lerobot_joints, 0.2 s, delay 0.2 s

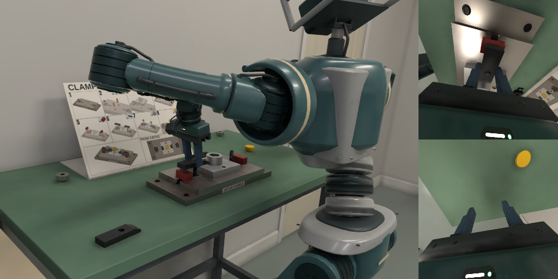R joints 106 83 -100 119 -86 94 -53, 359 -372 130, 0 0 -100, 100 0 0, 60. L joints 107 51 -113 130 -85 65 165, 342 138 83, 0 -21 -98, 100 0 0, 32. Torso joints 379. Base. Camera -401 874 431, 66 -71 -26, -72 -69 7
{"right_j1.pos": 105.9, "right_j2.pos": 83.1, "right_j3.pos": -100.4, "right_j4.pos": 119.4, "right_j5.pos": -85.6, "right_j6.pos": 93.5, "right_j7.pos": -53.4, "right_grip.pos": 54, "left_j1.pos": 106.7, "left_j2.pos": 51.2, "left_j3.pos": -112.6, "left_j4.pos": 129.6, "left_j5.pos": -84.7, "left_j6.pos": 64.5, "left_j7.pos": 164.8, "left_grip.pos": 29, "t1.pos": 379.4, "forward.pos": 0.0, "left.pos": 0.0, "turn_left.pos": 0.0}

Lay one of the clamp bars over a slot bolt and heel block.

{"right_j1.pos": 105.9, "right_j2.pos": 83.1, "right_j3.pos": -100.4, "right_j4.pos": 119.4, "right_j5.pos": -85.6, "right_j6.pos": 93.5, "right_j7.pos": -53.4, "right_grip.pos": 54, "left_j1.pos": 105.3, "left_j2.pos": 51.0, "left_j3.pos": -113.3, "left_j4.pos": 129.4, "left_j5.pos": -86.6, "left_j6.pos": 63.5, "left_j7.pos": 165.2, "left_grip.pos": 18, "t1.pos": 379.5, "forward.pos": 0.0, "left.pos": 0.0, "turn_left.pos": 0.0}
